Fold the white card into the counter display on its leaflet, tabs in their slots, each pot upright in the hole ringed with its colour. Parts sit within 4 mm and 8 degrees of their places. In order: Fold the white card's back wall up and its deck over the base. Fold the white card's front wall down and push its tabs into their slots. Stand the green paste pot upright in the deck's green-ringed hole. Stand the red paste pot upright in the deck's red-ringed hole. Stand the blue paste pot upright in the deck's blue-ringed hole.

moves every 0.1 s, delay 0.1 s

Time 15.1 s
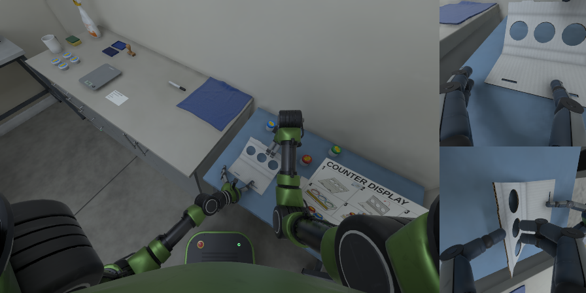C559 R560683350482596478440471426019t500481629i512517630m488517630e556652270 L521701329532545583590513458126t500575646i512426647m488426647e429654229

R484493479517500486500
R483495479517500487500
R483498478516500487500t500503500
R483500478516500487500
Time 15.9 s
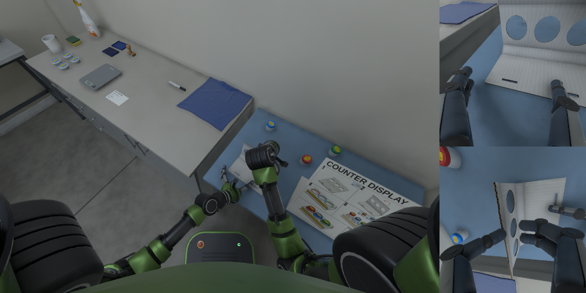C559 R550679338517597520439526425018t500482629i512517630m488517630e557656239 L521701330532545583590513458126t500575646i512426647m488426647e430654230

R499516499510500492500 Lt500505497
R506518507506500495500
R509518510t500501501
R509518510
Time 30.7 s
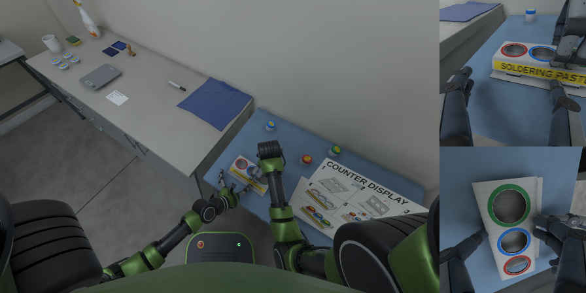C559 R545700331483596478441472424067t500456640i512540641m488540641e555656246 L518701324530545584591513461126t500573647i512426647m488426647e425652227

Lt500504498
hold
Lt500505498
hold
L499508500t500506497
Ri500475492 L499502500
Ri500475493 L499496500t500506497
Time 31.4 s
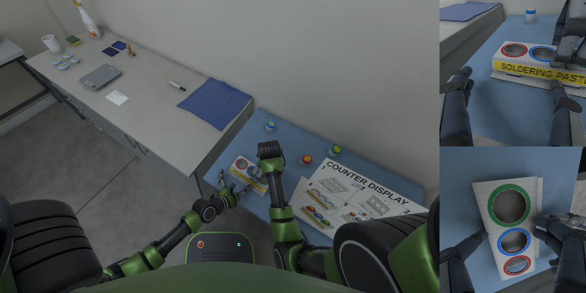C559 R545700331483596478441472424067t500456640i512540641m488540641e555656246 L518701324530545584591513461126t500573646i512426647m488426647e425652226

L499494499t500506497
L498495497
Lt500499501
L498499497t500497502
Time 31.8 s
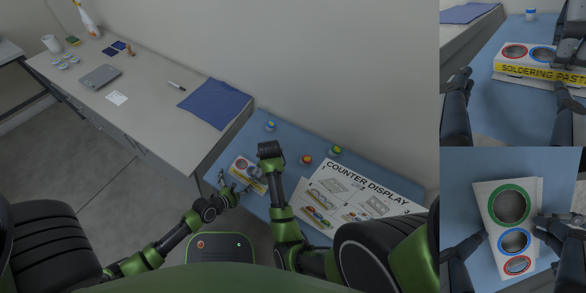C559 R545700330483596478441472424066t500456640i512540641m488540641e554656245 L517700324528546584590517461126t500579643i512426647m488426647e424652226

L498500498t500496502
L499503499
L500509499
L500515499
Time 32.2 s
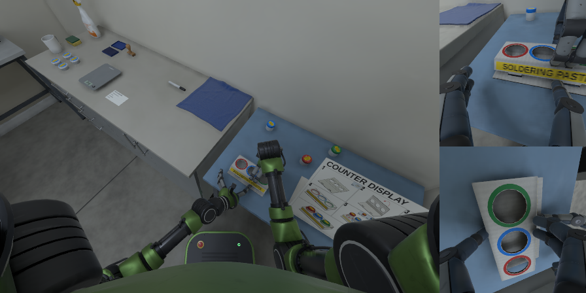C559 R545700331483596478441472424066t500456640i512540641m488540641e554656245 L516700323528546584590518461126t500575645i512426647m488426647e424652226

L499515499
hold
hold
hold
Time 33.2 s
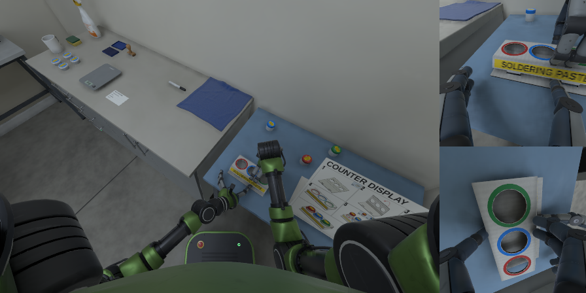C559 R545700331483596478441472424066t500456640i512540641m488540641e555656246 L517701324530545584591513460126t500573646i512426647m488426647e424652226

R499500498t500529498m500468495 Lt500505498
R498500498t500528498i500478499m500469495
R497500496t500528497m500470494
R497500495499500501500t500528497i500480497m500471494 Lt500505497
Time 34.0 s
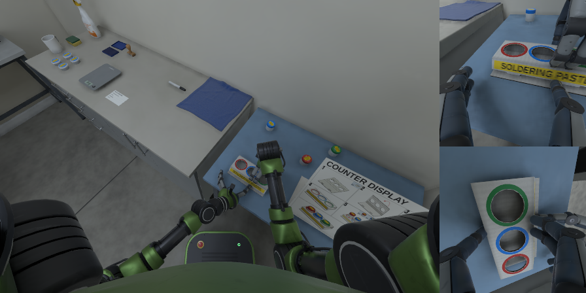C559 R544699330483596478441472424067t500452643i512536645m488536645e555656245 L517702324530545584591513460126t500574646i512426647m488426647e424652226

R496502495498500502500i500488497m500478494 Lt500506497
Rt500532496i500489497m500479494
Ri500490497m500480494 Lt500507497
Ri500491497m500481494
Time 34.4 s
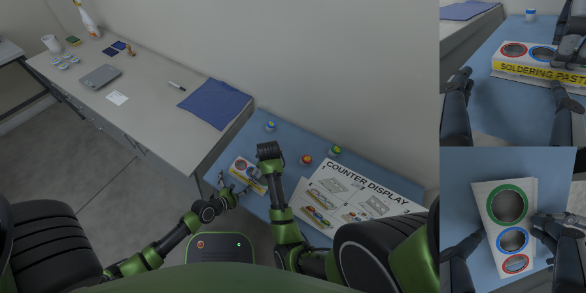C559 R544699329483596478442472424067t500452643i512536645m488537645e555656244 L517702324530545584591513460126t500574645i512426647m488426647e424652226

Rt500532495i500492497m500482494
Rt500533495i500493497m500483494
Rm500483495
Ri500494498m500484495 Lt500507497
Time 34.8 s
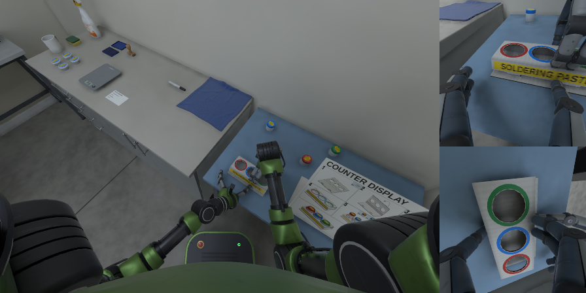C559 R544699329483596478442472424068t500453643i512538644m488538644e555656244 L517702324530545584591513461126t500574646i512426647m488426647e424652226

Rt500532495
Ri500494499m500484496
hold
Ri500494499
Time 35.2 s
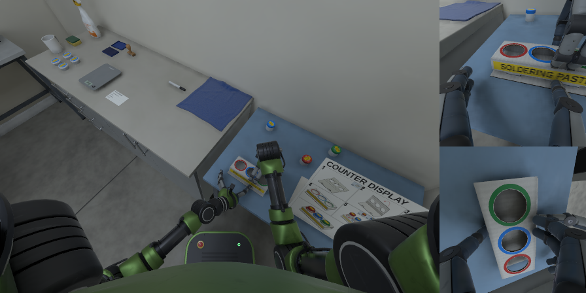C559 R544699329483596478442472424068t500454643i512540644m488540644e555656244 L517701324530545584591513460126t500575646i512426647m488426647e424652226

Ri500494499m500484497
Rt500530498i500496502m500485500 Lt500508496
R496502494t500529498i500497502m500486500
R495502492497501502500t500527498i500497502m500486500
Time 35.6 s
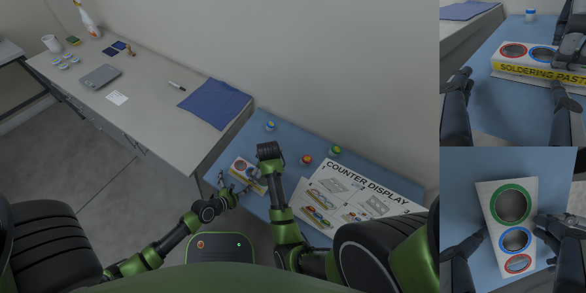C559 R544698329483596478442472424068t500457644i512542645m488542645e555656244 L517702323530545584591513460126t500575645i512426647m488426647e424652226

R494502490496501502500t500525498i500496501m500485499 L499511500
R494502490t500525498m500485499
R494502490496500503500i500498501m500488500 Lt500503499
R495501491t500518498i500503500m500504501 Lt500496502
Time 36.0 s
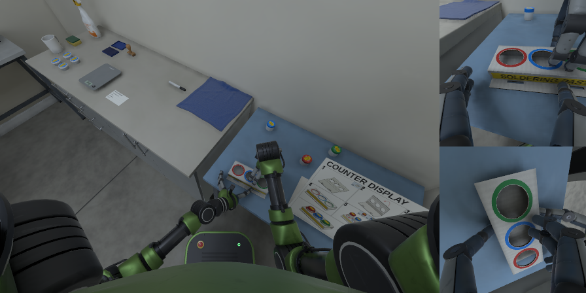C559 R543698328482596477442471424055t500463645i512539646m488531645e555656244 L517702322532545583590512459126t500585641i512426647m488426647e424652225

Rt500514498i500505500m500511501 Lt500492504
Rt500512499m500513501 Lt500490505
Rt500511498m500509500 Lt500488506
Rt500510499 Lt500487507
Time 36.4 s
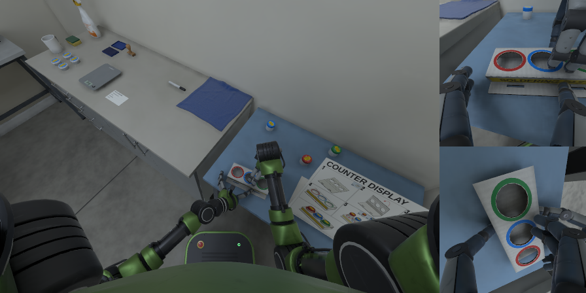C559 R542698327481595476442469425061t500463646i512543647m488540646e555656244 L517702322532546583590513458126t500585640i512426647m488426647e424652225

Rt500509499 Lt500485507
Rt500508499m500501500 Lt500483508
Rt500508499 Lt500482508
Rt500507499 Lt500481508
Rt500506499 Lt500480508
Rt500506499 Lt500478508
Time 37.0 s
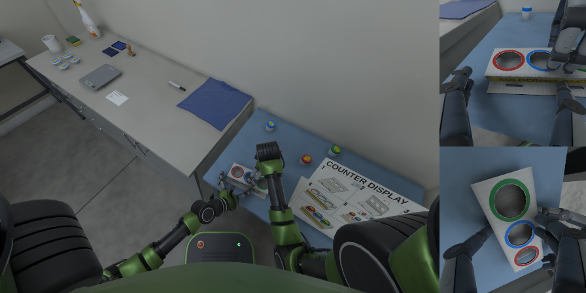C559 R542698327481595475442469424066t500460646i512543647m488543646e555656244 L518702322532546583590513458126t500582642i512426647m488426647e424652226

Rt500505499 Lt500477509
Rt500505499 Lt500477509
Lt500476508
Rt500506500
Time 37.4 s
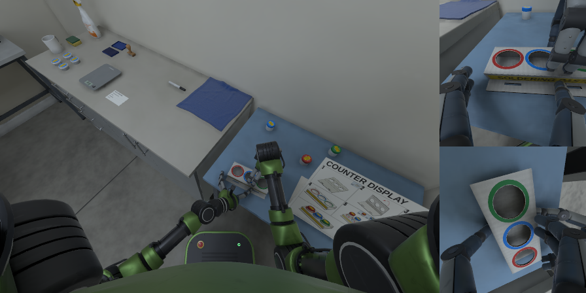C559 R541698327480595475443469424069t500457645i512543647m488543646e555656244 L518702322532546583590513458126t500578644i512426647m488426647e424652226

Rt500506500 Lt500477507
Lt500478507
hold
Lt500485505
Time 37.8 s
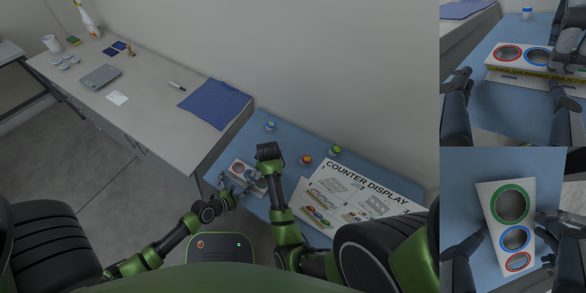C559 R542698327481595476442469424072t500454645i512543647m488543646e555656244 L518702322532546583590513458126t500571647i512426647m488426647e424652226

Lt500486504
Rt500509500 Lt500487504
Lt500488503
Rt500510501 Lt500489503
Lt500490503
Lt500491503
Lt500491503
Rt500511500 Lt500492503
L497507505t500492503
L498503504t500493502
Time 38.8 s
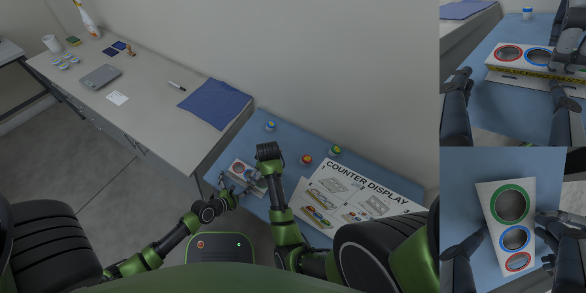C559 R542698327481595476442469424072t500454645i512543647m488543646e555656244 L517702322532546583590513458126t500572647i512426647m488426647e424652226

L499499502t500493502
R499504497 L498496502t500494502
R499504497497500502500t500511500 L497495501t500495502
R500504497496500502500t500510499 L496496500t500497501
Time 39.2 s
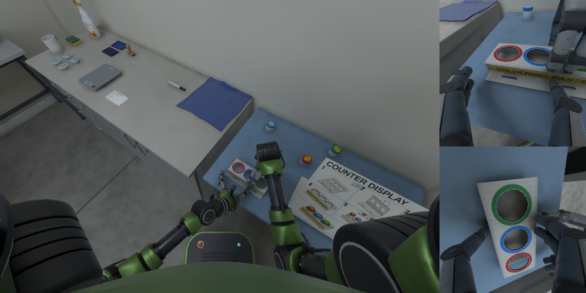C559 R542698327481595475442469425070t500456646i512543647m488543646e555656243 L517701321530547583590516459126t500570647i512426647m488426647e423652225

R500503498496500503500t500509499 L495497499t500499501
R501503499496500503500 L495498499
Rt500505500 L496499499t500501500
R501502498498500501500t500504500
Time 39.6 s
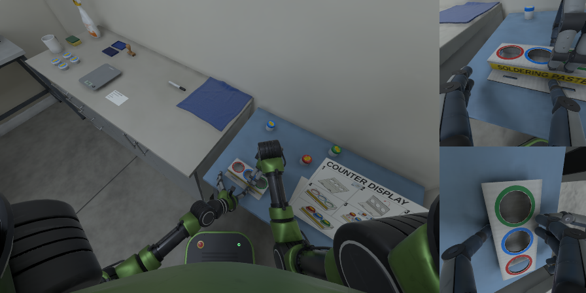C559 R542699327478593471443464426067t500460645i512545647m488545646e555656245 L516700321529546584590518459126t500571647i512426647m488426647e422651225

Rt500503500 Lt500501499
R500501498499500500500t500502500i500498500
Rt500501500 Lt500501499
Rt500499500m500498500
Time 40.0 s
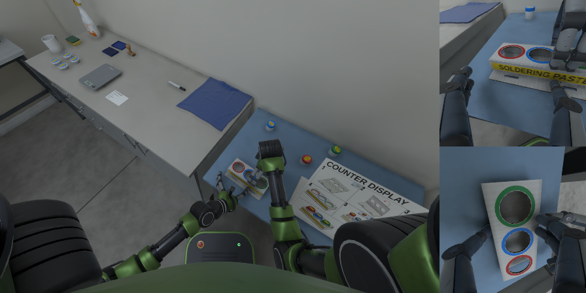C559 R542699327477593470443463427068t500460645i512545647m488545646e554656246 L515700320528546584590518460126t500573646i512426647m488426647e421651224

Ri500498499 Lt500501499
Rt500499500i500498499 Lt500501500
Rt500499500 Lt500501500
Ri500499500 Lt500501500
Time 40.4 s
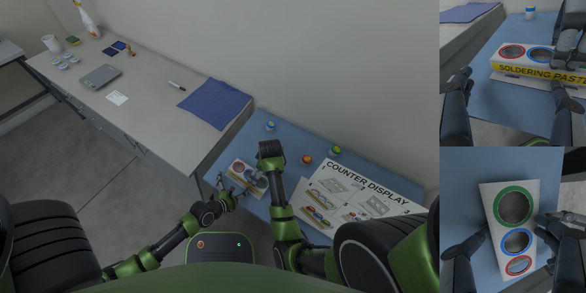C559 R542699327477593470443462427068t500457645i512543646m488543646e554656246 L515700320528546584590518460126t500574646i512426647m488426647e421651224

Rt500499500i500501500
Ri500501501
Rt500499501 L500500500t500501500
Rm500501500 L498500498
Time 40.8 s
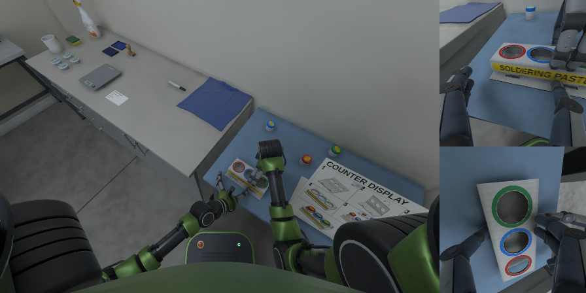C559 R542699327477593470443462427070t500456645i512544646m488543646e554656246 L515700321528546584590518460126t500575646i512426647m488426647e421651224

L496500496
Rt500499500 L495500495
hold
L498501498
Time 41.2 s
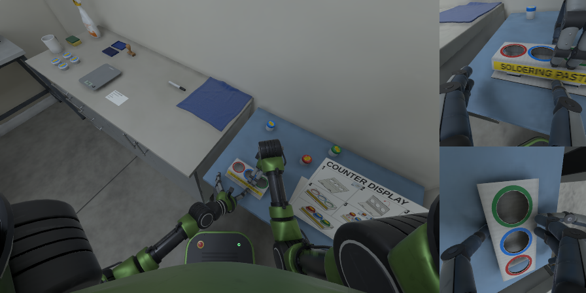C559 R542699327477593470443463427070t500456646i512544646m488543646e554656246 L514700319528546584590518461126t500576646i512426647m488426647e420650224

L499503499
Rt500498500 L500506499t500499500
L500510499
L500513500
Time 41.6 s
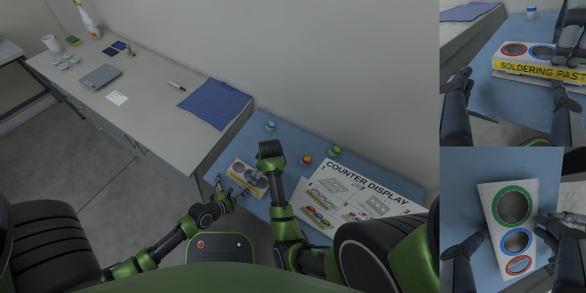C559 R542699327477593470443463427071t500455645i512544646m488543646e555656246 L514701319529545584590516461126t500575646i512426647m488426647e420650224

R500501499 L499515500
Rm500501500
L498514501
Lt500502499
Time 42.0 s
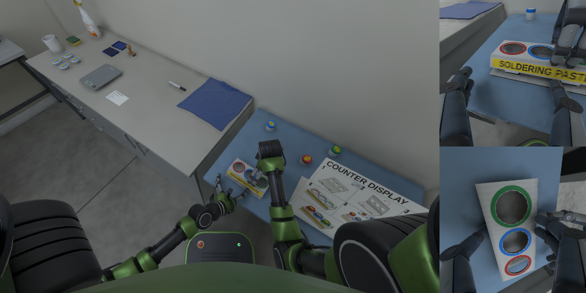C559 R542699327478593470443463427072t500454645i512543646m488544646e555656247 L515702319530545584591513461126t500573646i512426647m488426647e421650224

Lt500503499
Rt500501500i500501499
Lt500504498
hold
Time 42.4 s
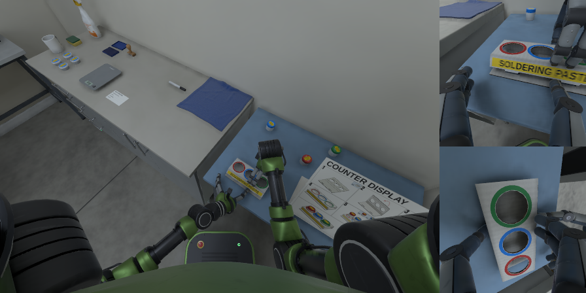C559 R542699327478593470443463427072t500454645i512544646m488544646e555656246 L515702319531545584591512461126t500573646i512426647m488426647e421650224

hold
Lt500505498
Ri500500501
R500499499502500499500t500501500m500499501
R499498499503500498500 Lt500505498
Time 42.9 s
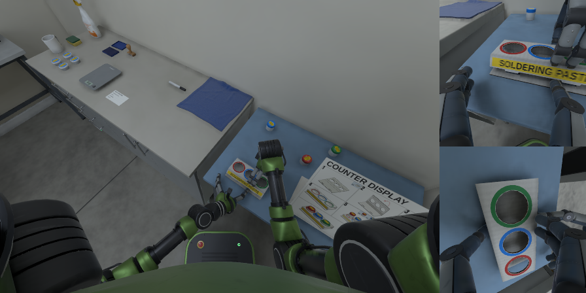C559 R542699327478593471443463426072t500454645i512544646m488544646e555656246 L514702319530545584591512461126t500574646i512426647m488426647e421650224

R498496498503500498500 Lt500506498
R498496497502500498500 L499512501500500507500
R498497497502500499500t500503500 L500511501498500509500
R498498496502500499500m500501500 L500511502496500510500
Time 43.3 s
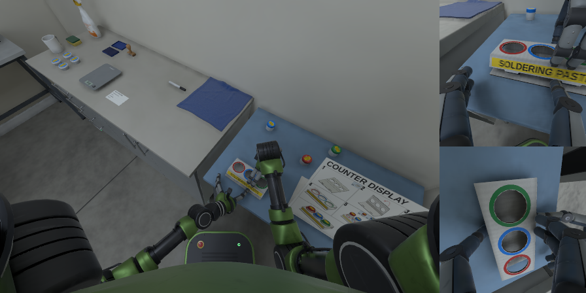C559 R542698326480594473442467425074t500453645i512544646m488543647e555656244 L515702319531545584591512460126t500574646i512426647m488426647e421650223

R497499496502500499500t500503500i500499500m500500499 L500510503495500512500t500507497
R497501496502500498500t500507500i500496500m500497500 L500510503494500512500t500508496
R498501496502500498500t500511500i500493500m500494500 L500510503494500512500t500508496
R499502497503499498500t500515500i500492500m500494500 L500511503495499511500
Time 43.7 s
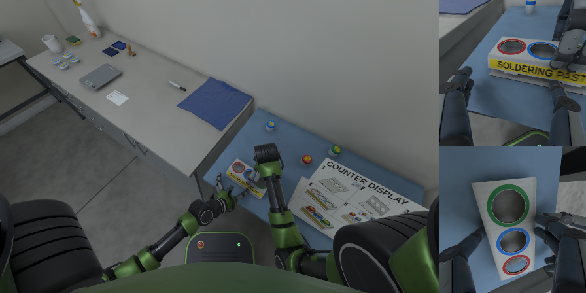C559 R541698325482595476441470425075t500450645i512543646m488543646e556656242 L515701320529552580590514459126t500573646i512426647m488426647e422651224

R499501497502499499500t500516500m500494500 Lt500509496
R499502498m500493500 L499512501
hold
Rm500494500
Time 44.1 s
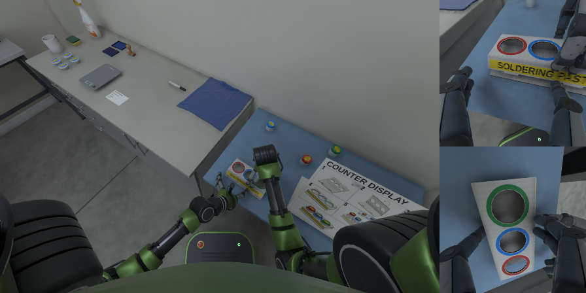C559 R541697325483596478441472424074t500450645i512542647m488541646e556656241 L515701320527556578590515458126t500574646i512426647m488426647e424651225

Rt500517499i500493499 Lt500508496
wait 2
R501502500498500502500 Lt500508496
R503501503496500503500i500494500 Lt500509496
R506501506495499504500
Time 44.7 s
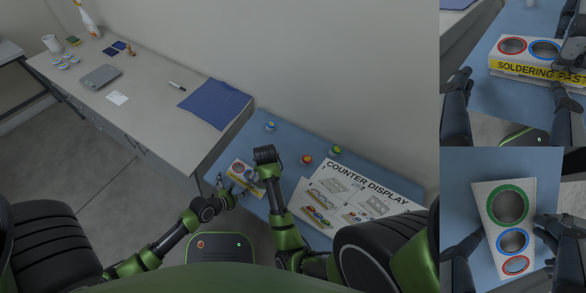C559 R541698325482596477441470425074t500450645i512541646m488542646e556656242 L515701320527556578590515458126t500575646i512426647m488426647e424651225

R507499508494499505500t500515500
R508498508495500504500t500509500i500496500m500496500
R508496509496500503500t500504500i500498500m500498500 L500511500
R507496508t500501500i500498500m500498500 L500507499t500506497
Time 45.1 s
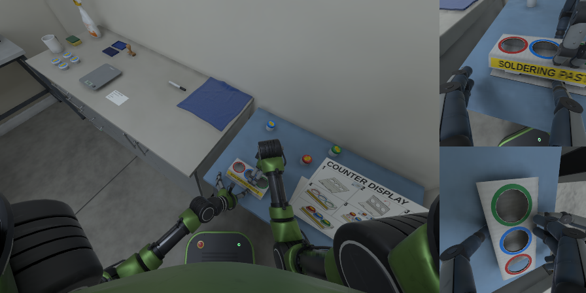C559 R542697327478593471443463426067t500457645i512542647m488542647e555656246 L515701320527556578590514459126t500577645i512426647m488426647e424651225

R506496507t500499500i500499500m500499500 L501502498t500505497
R504498504501500500500i500499500m500499500 L501498497t500504497
Rt500499500 L500496497
Ri500498500m500498500 L497496494504501502500t500502499
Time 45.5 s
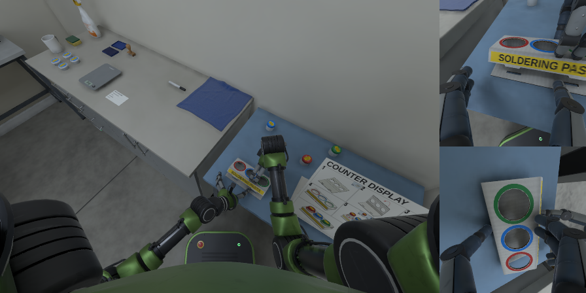C559 R544696329476592469444461427071t500456645i512544647m488544647e554656249 L515700320525557578590517459126t500579644i512426647m488426647e423651225

L494498491507500498500t500499501
Rt500501500i500498498m500498498 L492500489509500495500t500495503
L491501489509500494500t500494503
Rt500500501 L493501493507500496500
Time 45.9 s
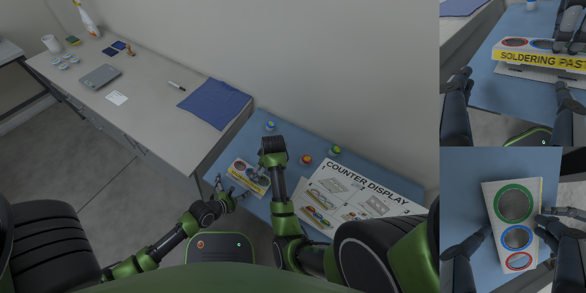C559 R544696329476592469444461427070t500455645i512543646m488543646e554656249 L513700317526551582590518460126t500579644i512426647m488426647e418649222

Ri500499500m500499500
hold
hold
Rt500501499
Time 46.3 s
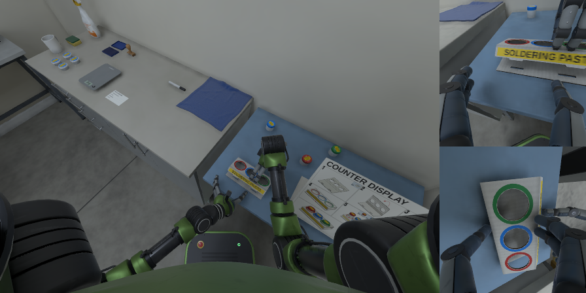C559 R544696329477592469444461427071t500455646i512543645m488543645e554656249 L511700316527546584590518461126t500576645i512426647m488426647e417649222

Ri500498500m500498500
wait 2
R502497501500500500500i500499500m500499500 L506499504500500499500
R504494503499500501500 L511498510
R505492505 L515498515
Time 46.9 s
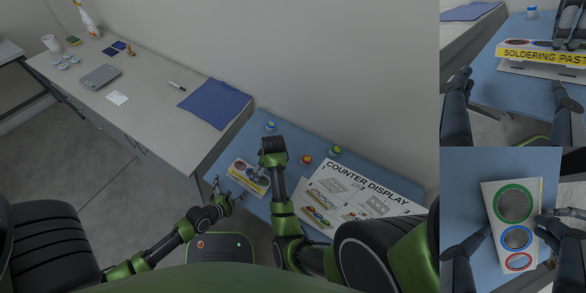C559 R544696329476592469444461427071t500455645i512543645m488543645e554656250 L512700317528546584590517461126t500576645i512426647m488426647e418650223

R505493505499500501500 L514499516
R504495503i500500501m500500501 L512503513
L508507510
R501498500i500501501 L505507505
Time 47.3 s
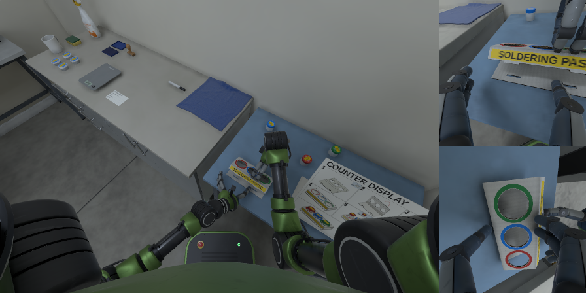C559 R546694331475591468444460427071t500455645i512543645m488544645e554656252 L517700321528546584590517461126t500576645i512426647m488426647e422651225

Ri500500501m500500501
L500503499
R500500500
hold
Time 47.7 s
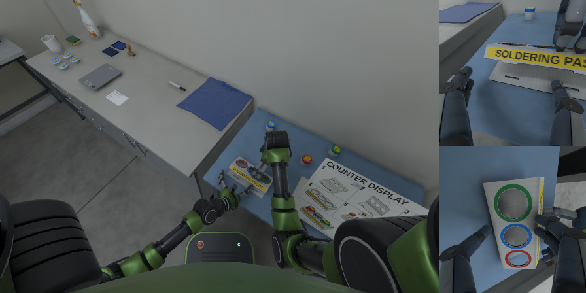C559 R546693331475591468444460427071t500455645i512544647m488543647e554656253 L518701323528546584591516461126t500575645i512426647m488426647e424652227

R500500499 L500500499500500500500
hold
hold
hold
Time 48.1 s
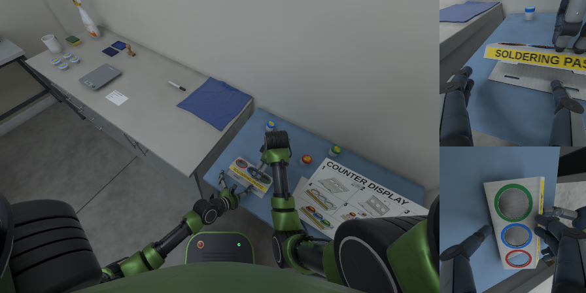C559 R546693331475591468445460427071t500455645i512544647m488544647e554656253 L518701323529546584591516461126t500575645i512426647m488426647e424652227

Rm500500499
L500499500
L500497501501500502500
Ri500500499 L501495502
L503496504
L504498505500499501500
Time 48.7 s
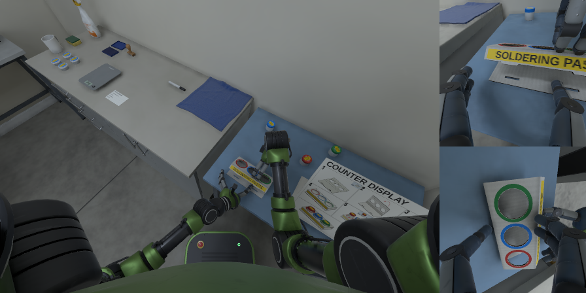C559 R546693331475591468444460427071t500455645i512544646m488544646e554656253 L518700323528546584590517461126t500576645i512426647m488426647e424652227

L503503503
R502498501 L502507501
R506494506 L500511499
R511490512 L499514499
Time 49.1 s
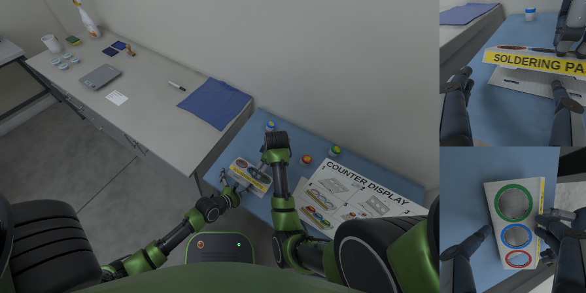C559 R546693331475591468445460427071t500455645i512544646m488544646e554656253 L519700325527546585591518461126t500575645i512426647m488426647e425653228

R515488517 L498514499
R518489521501500499500i500499501m500499501
R519490523502500498500m500498501
R519492524503500497500i500497501
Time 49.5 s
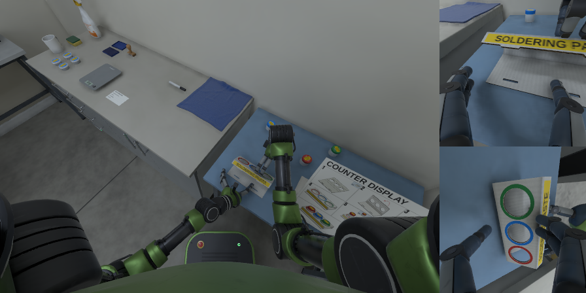C559 R551689337475592468444460427073t500455645i512546646m488546646e555655259 L520701325529545585591514462126t500574646i512426647m488426647e426653229

R518495521503500498500i500495500m500495500
R515497518503500498500i500494500m500494500
R510500511i500493500m500493500
Ri500493500m500493500 Lt500502499
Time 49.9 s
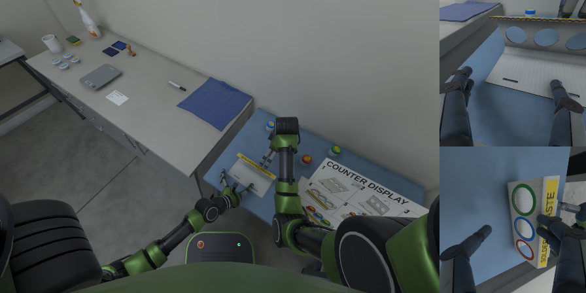C559 R556687344477593471444463426074t500455645i512547646m488547646e556654266 L520702325529545584591513462126t500574646i512426647m488426647e426653229

hold
Ri500494500m500494500
Lt500503499
hold
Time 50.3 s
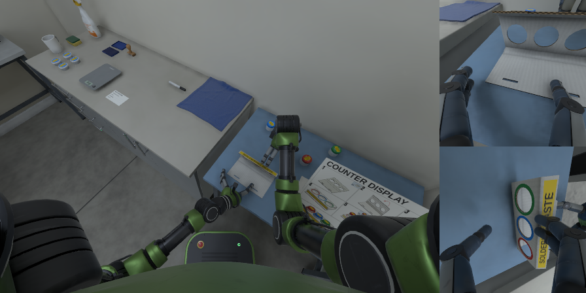C559 R558686346478593471443463426071t500455645i512544646m488544646e556653267 L520702325529545584591513462126t500574646i512426647m488426647e426653229

hold
R500494498503500498500t500503496i500498500m500498500
R499487496505500497500t500505493i500499500m500499500
R495482491508500494500i500501500m500501500 Lt500503499
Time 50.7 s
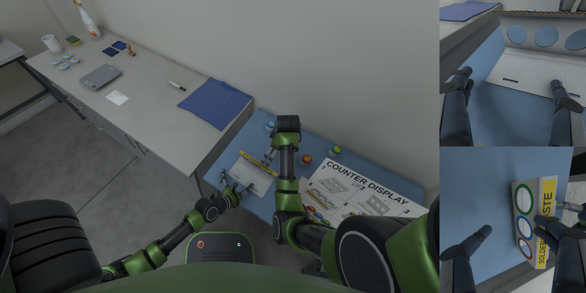C559 R558686346478593472443464426068t500456645i512542646m488542646e556654267 L520701325529545584591513461126t500574646i512426647m488426647e426653228

R491483487510500492500t500501500i500499499m500499499
R488486483512500490500t500507500i500493497m500493497 Lt500504499
R487489481513500490500t500501498i500498496m500498496
R487491481513500490500i500498493m500498493 Lt500504498
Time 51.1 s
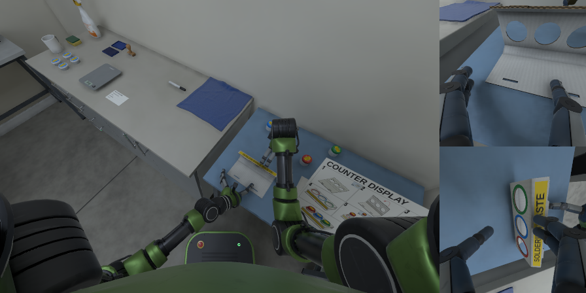C559 R554680341488598484440481422059t500462640i512538645m488538645e554655256 L520701325529545584591513461126t500574646i512426647m488426647e426653228

R489492484512500492500t500501499i500500499m500500499
R493495489508500495500t500510497i500493499m500493499
Rt500502499i500499500m500499500 Lt500504498
Rt500504498i500496498m500496498
